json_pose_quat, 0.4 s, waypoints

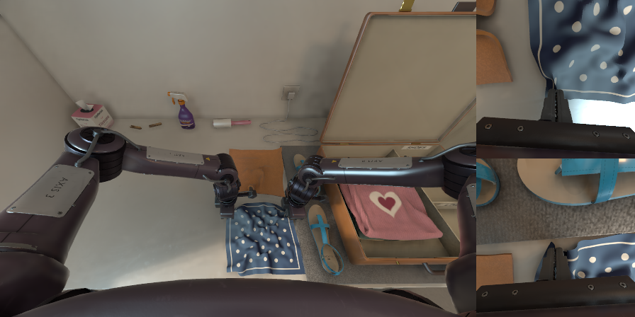R 406 -203 22, 1 0 -100, -100 0 -1, 2. L 410 37 24, 2 1 -100, -100 0 -2, 1. Base. Head 0 52. Camera 133 -1 724, 62 0 -79, 0 -100 0
{"right": {"position": [0.406, -0.203, 0.022], "rotation": [0.004, -0.709, 0.705, -0.004], "gripper": 0.002}, "left": {"position": [0.410, 0.037, 0.024], "rotation": [0.009, -0.709, 0.706, -0.005], "gripper": 0.001}, "base": [0.000, 0.000, 0.000], "head": [0.001, 0.902]}

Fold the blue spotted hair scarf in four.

{"right": {"position": [0.399, -0.205, 0.074], "rotation": [0.001, -0.710, 0.704, 0.000], "gripper": 0.000}, "left": {"position": [0.403, 0.045, 0.075], "rotation": [0.029, -0.702, 0.710, -0.031], "gripper": 0.000}, "base": [0.000, 0.001, 0.000], "head": [0.003, 0.902]}
